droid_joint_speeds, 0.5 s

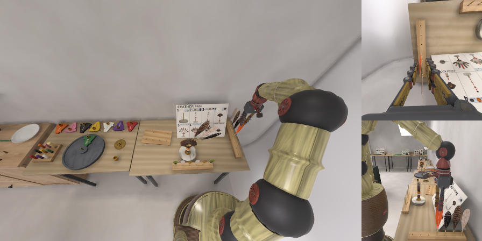R joints 14 20 24 79 0 56 -25, 648 -149 249, 0 0 -100, -20 98 0, 22. Torso joints 254. Base. Camera 53 203 939, 61 11 -79, 17 -98 0

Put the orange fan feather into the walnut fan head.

[0.00, 0.00, 0.00, 0.00, 0.00, 0.00, 0.00, 1.00, 0.000, 0.000, 0.000, 0.000]
